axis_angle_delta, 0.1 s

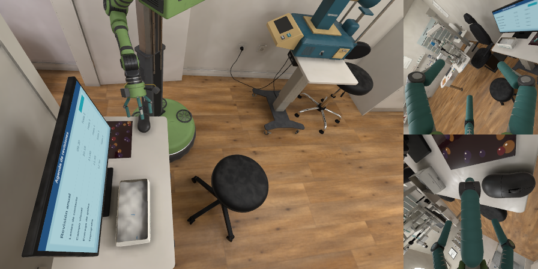R 211 -383 890, 56 -35 -76, -65 39 -65, 100. L 428 77 1459, 38 -88 -28, -90 -30 -31, 102. Camera 659 -742 1685, -20 50 -84, 78 60 17

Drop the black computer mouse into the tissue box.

right position: -2.3 2.5 -0.4; rotation: 0.44 0.42 0.79 1.2
left position: 0.0 -0.1 0.0; rotation: 0.94 0.32 0.12 0.1
